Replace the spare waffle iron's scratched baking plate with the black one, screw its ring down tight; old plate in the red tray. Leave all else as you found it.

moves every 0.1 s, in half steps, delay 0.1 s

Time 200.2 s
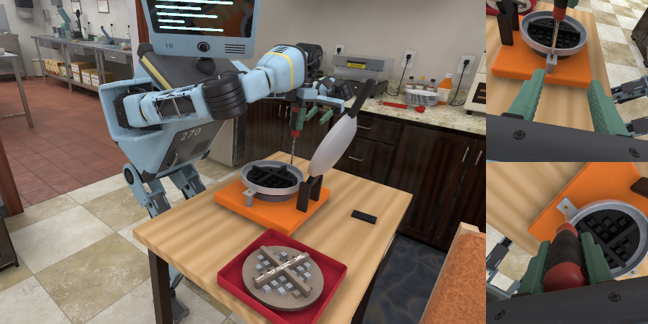C525 R547576480497600499526500403032e491542433 L570579514438539432426500568049e566573616

R500508500502602501500e498496495
R500508500502610501500e496492494
R500510500500612500500e494490493
R501508503499614502500e493490495
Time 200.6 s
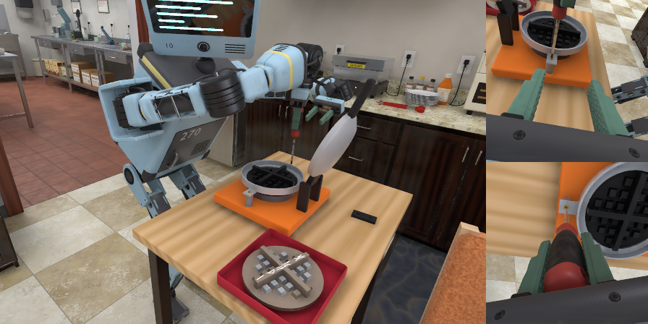C525 R547576480497600502452501412032e489540432 L570580514438539432426500568049e566573616

R502508501501614503500e493488495
R502508501502614501500e492490493
R500508500500614500500e493488495
R500508500499612502500e491484496
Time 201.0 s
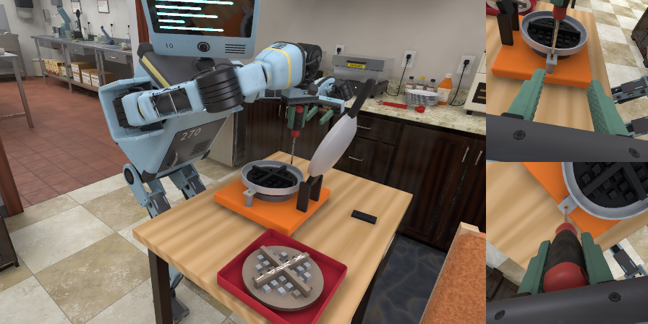C525 R547576480500600504402501478032e487537431 L570580514438539432426500568049e566573616

R503508499501612503500e492482499
R501508498501614503500e490482498
R500508500499614502500e492480503
R500508500499614502500e493480506
